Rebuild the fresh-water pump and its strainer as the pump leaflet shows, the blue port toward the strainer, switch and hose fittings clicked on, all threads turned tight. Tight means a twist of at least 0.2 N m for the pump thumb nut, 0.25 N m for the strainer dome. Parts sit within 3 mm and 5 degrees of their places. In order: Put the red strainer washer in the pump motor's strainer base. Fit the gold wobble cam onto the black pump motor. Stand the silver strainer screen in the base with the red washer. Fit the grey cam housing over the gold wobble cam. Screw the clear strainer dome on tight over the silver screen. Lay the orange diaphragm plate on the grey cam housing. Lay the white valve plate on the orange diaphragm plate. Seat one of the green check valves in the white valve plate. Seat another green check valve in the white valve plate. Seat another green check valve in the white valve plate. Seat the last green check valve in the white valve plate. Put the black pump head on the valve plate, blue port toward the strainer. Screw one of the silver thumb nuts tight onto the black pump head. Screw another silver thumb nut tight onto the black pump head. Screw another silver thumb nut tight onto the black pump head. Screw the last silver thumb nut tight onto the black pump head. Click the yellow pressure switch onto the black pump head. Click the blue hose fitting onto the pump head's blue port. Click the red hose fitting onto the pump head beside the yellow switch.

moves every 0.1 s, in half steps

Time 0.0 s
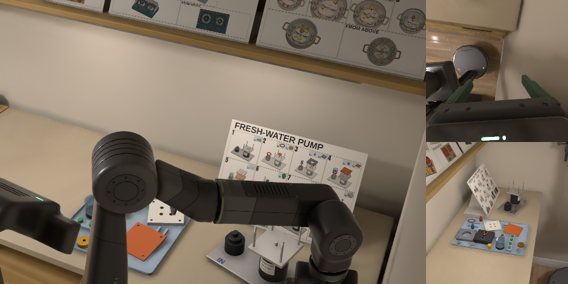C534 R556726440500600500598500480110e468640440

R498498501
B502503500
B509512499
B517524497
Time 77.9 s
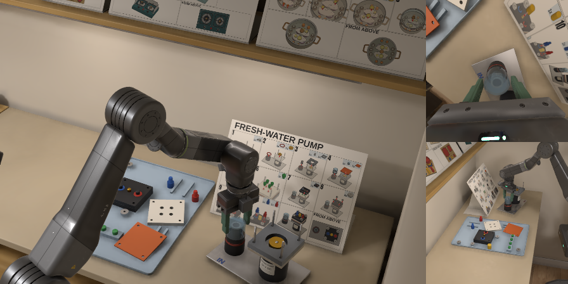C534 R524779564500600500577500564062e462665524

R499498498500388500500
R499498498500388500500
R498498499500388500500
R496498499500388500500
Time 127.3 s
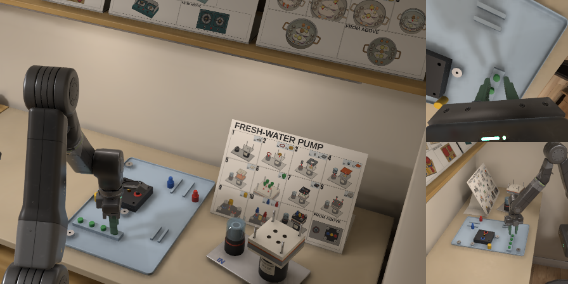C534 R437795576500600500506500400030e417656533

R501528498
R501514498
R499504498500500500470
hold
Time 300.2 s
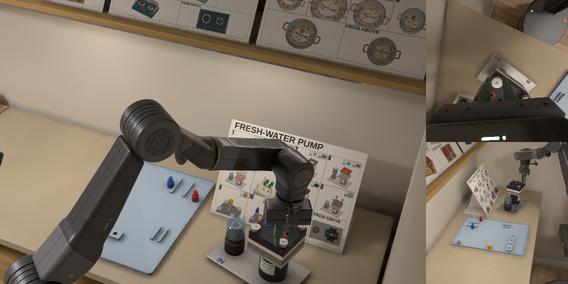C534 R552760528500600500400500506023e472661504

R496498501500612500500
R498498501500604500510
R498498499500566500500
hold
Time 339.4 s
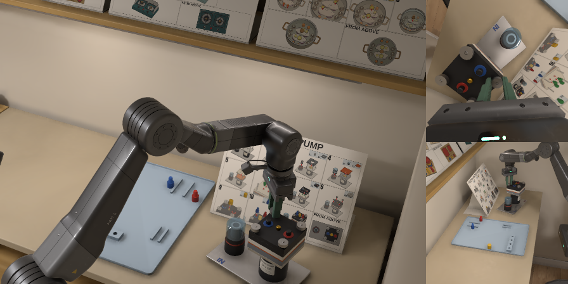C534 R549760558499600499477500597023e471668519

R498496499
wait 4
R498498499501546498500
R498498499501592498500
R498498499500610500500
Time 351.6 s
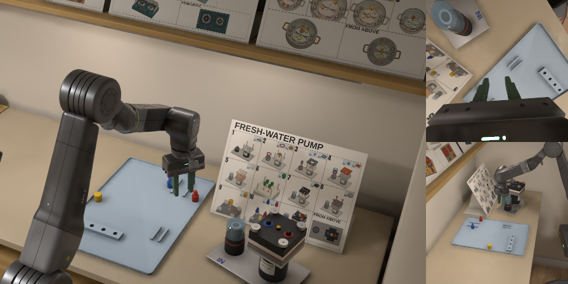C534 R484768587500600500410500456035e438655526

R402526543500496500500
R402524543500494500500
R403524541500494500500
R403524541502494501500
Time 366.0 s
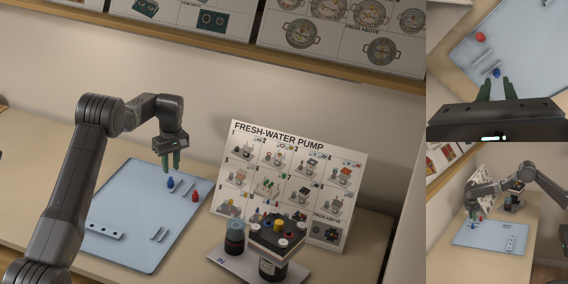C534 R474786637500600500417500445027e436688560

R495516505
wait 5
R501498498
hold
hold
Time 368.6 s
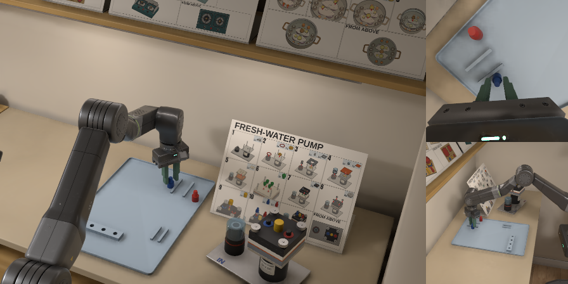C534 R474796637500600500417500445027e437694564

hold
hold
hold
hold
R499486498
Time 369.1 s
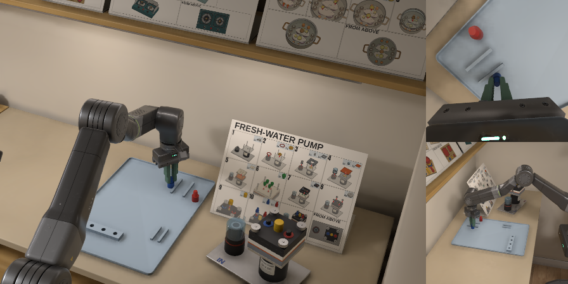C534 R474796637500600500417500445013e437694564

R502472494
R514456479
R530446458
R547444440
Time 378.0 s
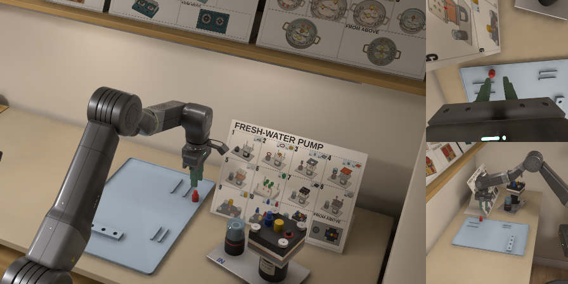C534 R495782617500600500462500408027e447678549

R490538539500494500500
R496530515
R500516500
hold
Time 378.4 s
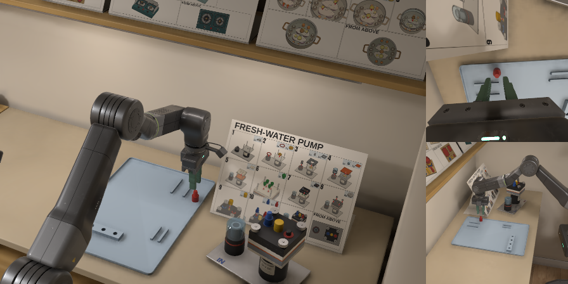C534 R494787621500600500463500407027e447684554

hold
hold
hold
hold
R501498498
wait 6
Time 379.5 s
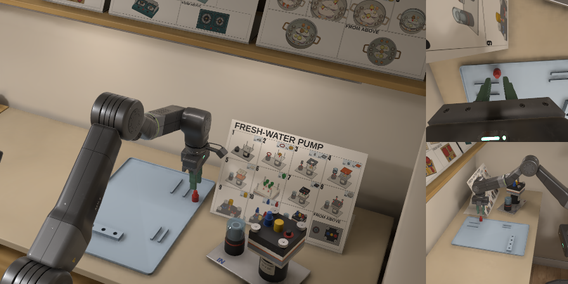C534 R495787621500600500463500407027e447684554

R499512498
R499526498
R499532498
R499528498
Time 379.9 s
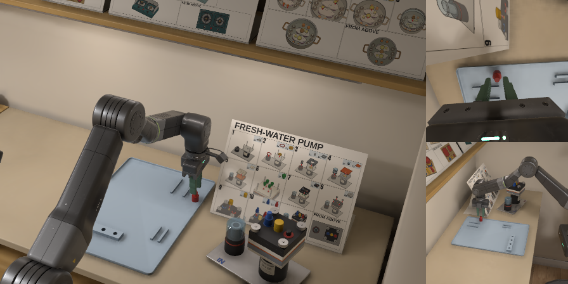C534 R495793620500600500463500407027e448686555

R499524498
R499520498
R498510499
R498502499502500501473
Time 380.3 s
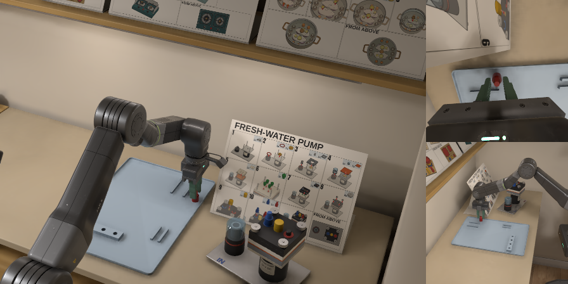C534 R495796620500600500463500407027e449689556

hold
hold
hold
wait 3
R499482498
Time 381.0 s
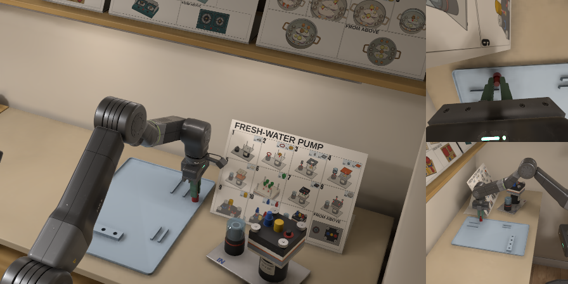C534 R495796620500600500463500407013e449688556

R500466492
R503448474
R507438450
R524434434
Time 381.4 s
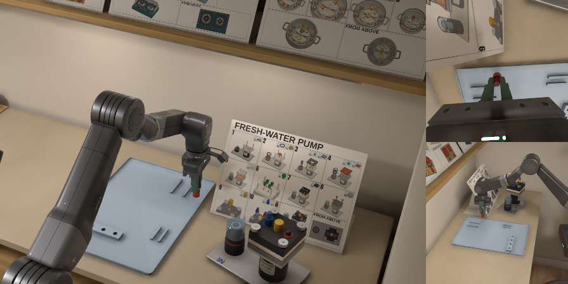C534 R496787615500600501463501407013e448680550

R542440426
R553444425
R555444425
R555442425
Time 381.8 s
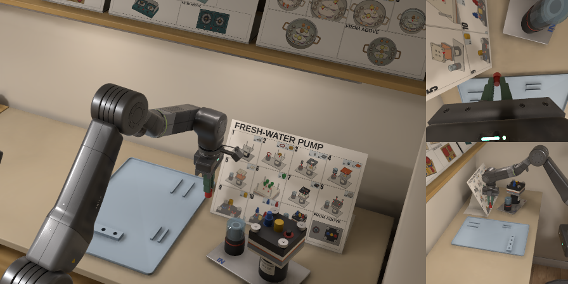C534 R506774600500600501463501407013e452670539

R557442426
R557444426
R556444428498500499500
R556444428
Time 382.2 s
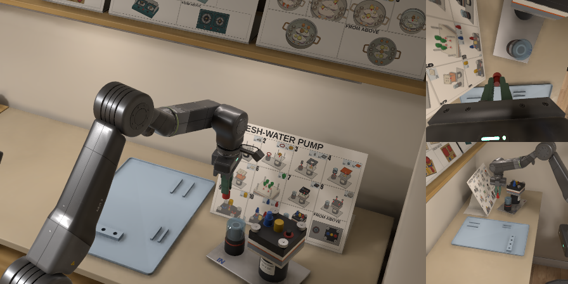C534 R519762584500600501463500407013e455664528

R556442428
R557444426
R556442428
R554446427
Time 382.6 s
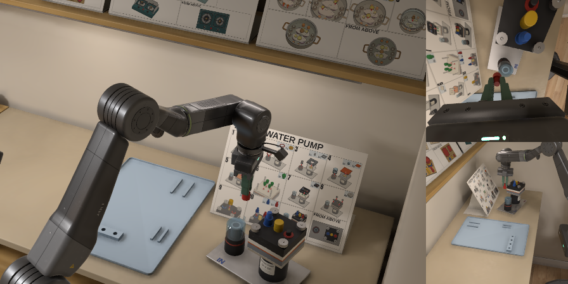C534 R532750568500600500463500407013e459660519

R557448426
R560456423
R563466419
R563486417
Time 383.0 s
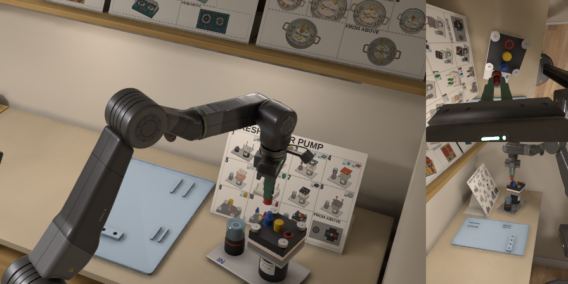C534 R545741552500600500463500407013e464660512

R561504419
R548526436
R532540457
R514536479
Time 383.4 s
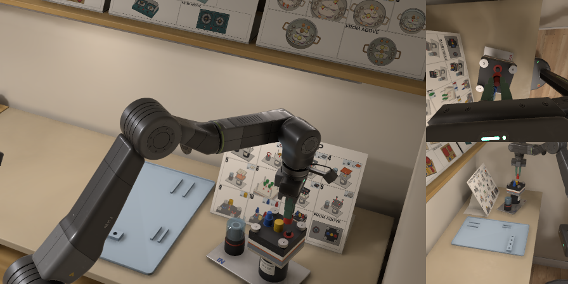C534 R556746539499600500463500407013e472663508

R502522492
R499510498
hold
hold
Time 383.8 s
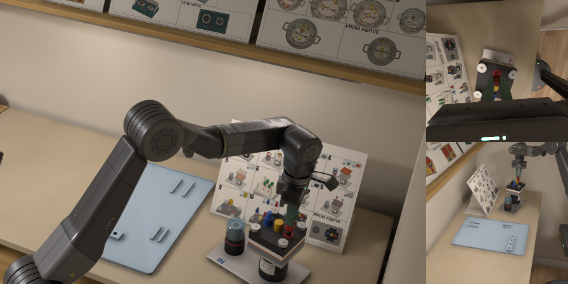C534 R557749538500600500463500407013e473664508

R496498499
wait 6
R496498499
hold
hold
hold
R496500499
R496504499
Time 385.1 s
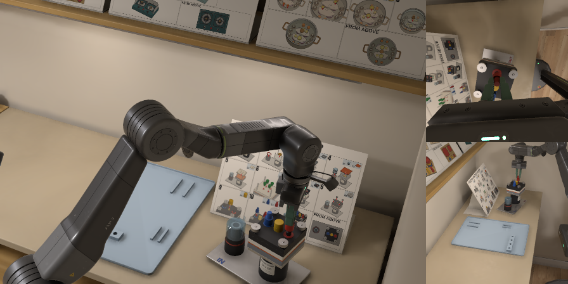C534 R556750538500600500463500407013e473663508

R496508499
R496510499
R499508498
R499508498
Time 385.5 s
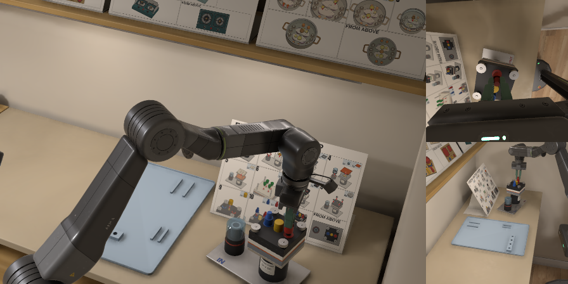C534 R556752538500600500463500407013e473664508

R497510497
R496510499
R496506499
hold
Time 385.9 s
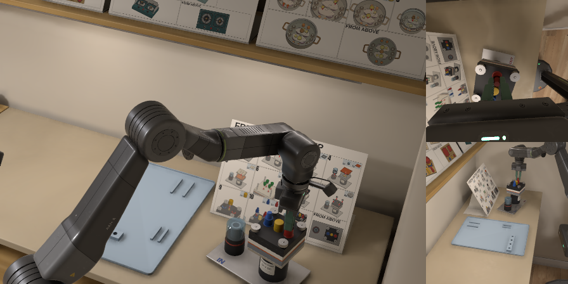C534 R556754538500600500463500407013e474664508

hold
hold
R497506497
R497512497
R497520497
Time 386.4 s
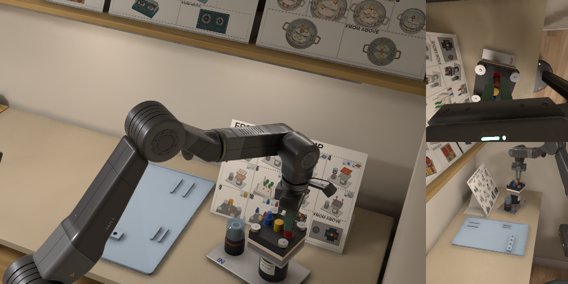C534 R556754538501600501463501407013e474664508

R496526499
hold
hold
R496516499
R496508499
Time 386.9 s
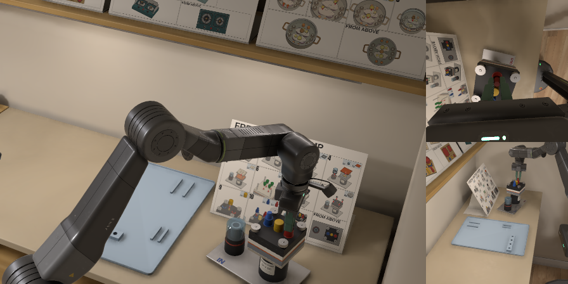C534 R557755538501600501463501407013e474665508

R496500499
R496494499
R496492499
hold
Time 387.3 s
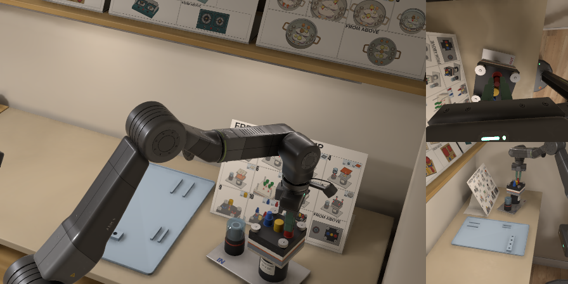C534 R557755538500600500463500407013e474665508

hold
R496498499
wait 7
R498498499500500500511
hold
hold
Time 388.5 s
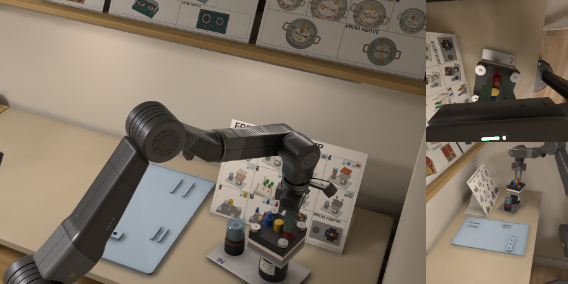C534 R557754538500600500463500407024e474665508

hold
R497494497
R497476497
R493456496
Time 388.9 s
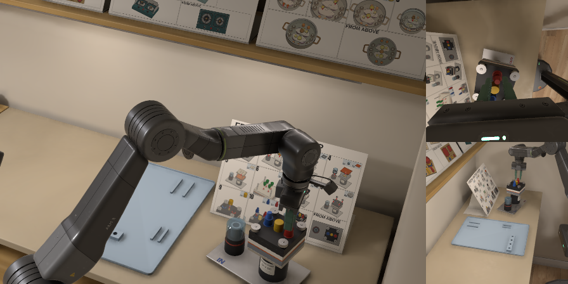C534 R557751538500600500463500407024e473664508

R486438492
R473430485500500500540
R452440471500500500540
R430460459500500500540
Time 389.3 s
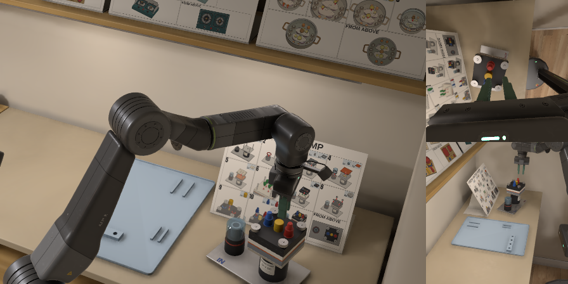C534 R549739534500600500463500407030e466657504

R420476452500500500540
R418484451500500500539
R424488457
R437490465
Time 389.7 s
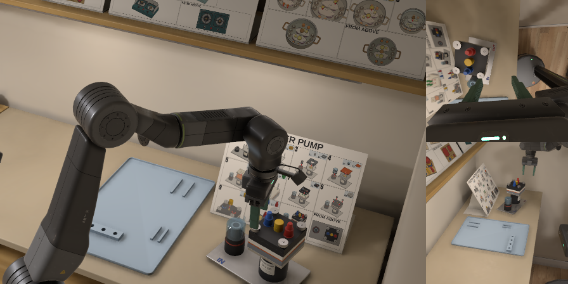C534 R533736524501600501463501407070e451647495

R457494474
R473496485
R487498493
R494498498
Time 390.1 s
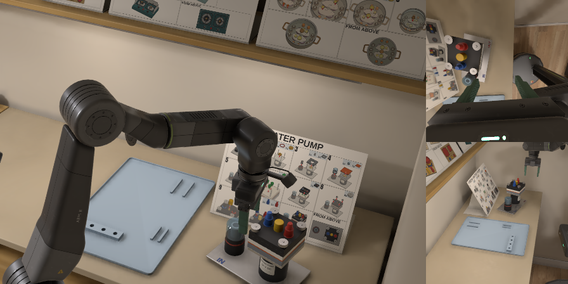C534 R528735521500600501463501407080e446644492

hold
hold
hold
hold
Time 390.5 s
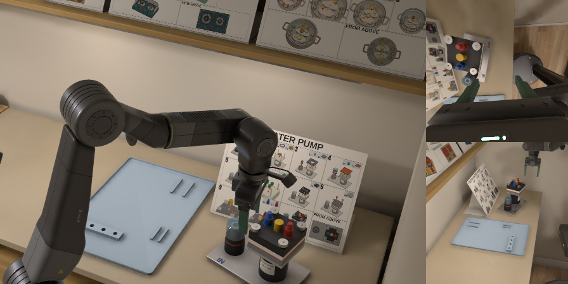C534 R528735522500600500463500407080e446644492

hold
hold
hold
hold
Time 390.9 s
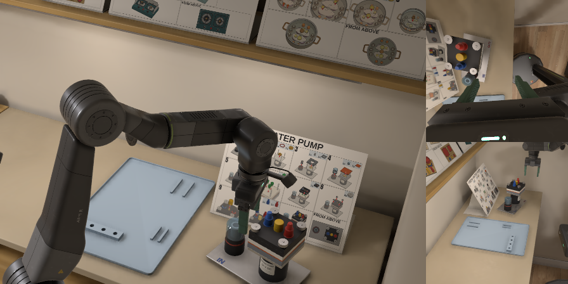C534 R528735522500600500463500407080e446644492

done
